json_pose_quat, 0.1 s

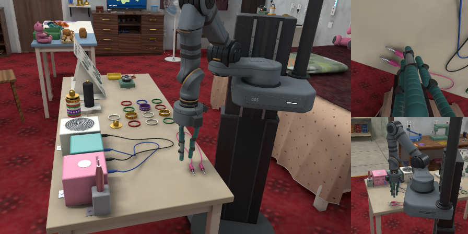R 279 -258 60, 0 -1 -100, 12 -99 1, 27. Base. Camera 1216 -186 652, -90 -11 -43, -14 99 5
{"arm": {"position": [0.279, -0.258, 0.060], "rotation": [0.003, 0.998, 0.059, -0.002], "gripper": 0.027}, "base": [0.000, 0.000, 0.000]}

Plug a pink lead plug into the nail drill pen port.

{"arm": {"position": [0.280, -0.258, 0.059], "rotation": [0.000, 0.998, 0.060, -0.002]}}
